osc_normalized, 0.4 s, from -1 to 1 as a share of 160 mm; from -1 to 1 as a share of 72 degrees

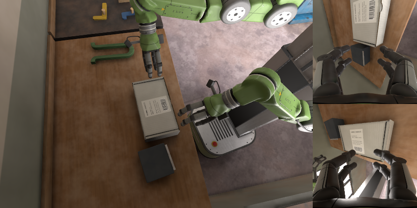R 550 -189 176, 6 56 -83, -9 -82 -56, 42, tips 18 -29 146, 18 29 147, -18 29 146, -18 -29 147. L 491 46 176, 64 -7 -76, -76 8 -64, 70, tips 18 43 147, 18 -43 146, -18 -42 147, -18 43 146. Base. Camera 694 183 803, -16 -34 -93, -94 34 3

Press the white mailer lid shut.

done
